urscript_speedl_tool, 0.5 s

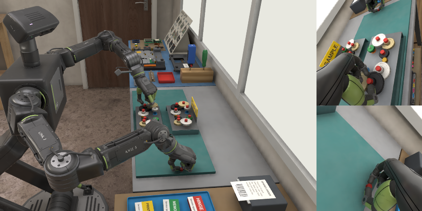R 98 705 770, -1 100 0, 96 1 27, 2, tips 18 34 106, 19 57 108, 6 45 63, -10 43 56, -22 42 51. L -49 648 1142, 0 100 0, -72 0 69, 11, tips 18 -28 107, 18 -65 108, 7 -43 69, -10 -42 60, -22 -40 54. Base. Camera 715, 1 49 87, 100 -2 0

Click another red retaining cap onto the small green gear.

speedl(in_tool([0.057, -0.003, -0.036, -0.01, 0.01, 0.05]), a=5) # right
rq_move(255) # right
set_thumb([0.000, 0.000, 0.000]) # right
set_index([0.000, 0.000, 0.000]) # right
set_middle([0.000, 0.000, 0.000]) # right
set_ring([0.000, 0.000, 0.000]) # right
set_little([0.000, 0.000, 0.000]) # right
speedl(in_tool([-0.002, 0.000, -0.016, 0.00, 0.00, -0.07]), a=5) # left
rq_move(233) # left
set_thumb([0.000, -0.003, -0.001]) # left
set_index([0.001, 0.002, -0.001]) # left
set_middle([0.000, 0.000, 0.005]) # left
set_ring([0.000, 0.001, 0.008]) # left
set_little([0.000, 0.000, 0.005]) # left
set_base([0.000, 0.000, 0.000])
